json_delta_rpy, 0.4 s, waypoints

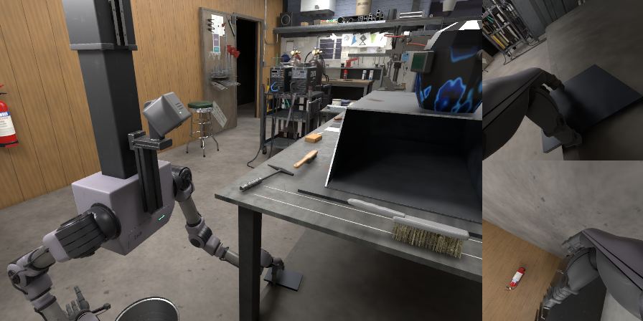R -292 -106 145, -84 34 41, -42 6 -91, 96, tips 15 -12 123, 26 105 124, 5 106 125, -16 106 122, -40 102 103. L 426 498 19, 16 6 -98, -5 -100 -7, 96, tips 16 9 123, 25 -99 125, 5 -112 123, -16 -110 119, -40 -102 103. Base. Camera 731 -629 1097, -39 85 -35, 91 42 0

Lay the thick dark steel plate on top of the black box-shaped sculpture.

{"right": {"position": {"x": -2.8, "y": -0.2, "z": 0.8}, "rotation": {"roll": 0.1, "pitch": 0.0, "yaw": 0.2}}, "left": {"position": {"x": -17.2, "y": -5.7, "z": -6.0}, "rotation": {"roll": -1.4, "pitch": 1.0, "yaw": -4.3}, "grip": 0.87, "thumb": {"thumb_x": 0.3, "thumb_y": -7.8, "thumb_z": 2.5}, "index": {"index_x": -0.1, "index_y": 3.6, "index_z": 1.8}, "middle": {"middle_x": 0.0, "middle_y": 3.5, "middle_z": 1.5}, "ring": {"ring_x": 0.0, "ring_y": 0.9, "ring_z": 0.3}, "little": {"little_x": 0.2, "little_y": 2.1, "little_z": 0.6}}, "base": {"forward": 0.1, "left": -0.1, "turn_left": 0.0}}
